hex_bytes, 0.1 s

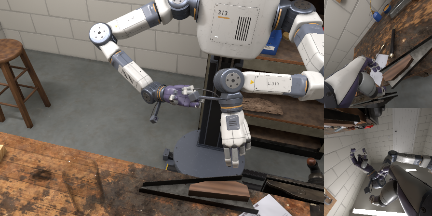R 84 588 689, 7 -66 -74, 99 16 -5, 57, tips 15 11 124, 24 83 125, 6 83 125, -10 40 66, -21 39 60. L 211 665 533, 23 97 2, 7 -4 100, 54, tips 15 -13 124, 23 -81 125, 6 -81 125, -10 -40 66, -21 -39 59. Camera 825, 0 67 74, 100 -1 0

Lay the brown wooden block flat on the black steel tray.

done
